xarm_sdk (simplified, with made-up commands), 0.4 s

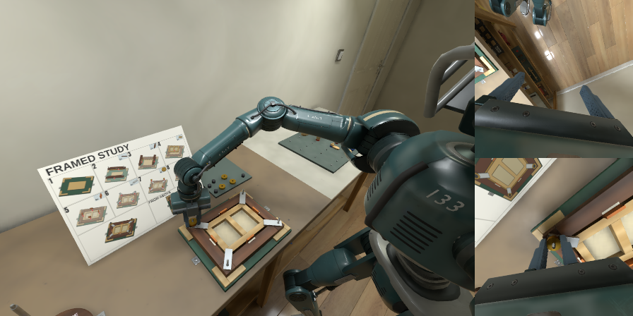R 579 -154 859, 0 0 -100, -96 -27 0, 25. L 349 290 1057, 0 0 -100, 0 100 0, 110. Base. Camera 482 296 1432, -6 -82 -57, -100 3 6
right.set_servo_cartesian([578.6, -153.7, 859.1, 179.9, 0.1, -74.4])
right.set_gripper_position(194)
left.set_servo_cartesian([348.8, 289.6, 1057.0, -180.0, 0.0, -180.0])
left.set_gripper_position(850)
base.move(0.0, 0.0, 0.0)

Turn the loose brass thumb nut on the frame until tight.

right.set_servo_cartesian([578.5, -153.7, 860.1, 180.0, 0.1, -122.9])
right.set_gripper_position(117)
left.set_servo_cartesian([348.7, 289.7, 1056.6, -180.0, 0.0, -180.0])
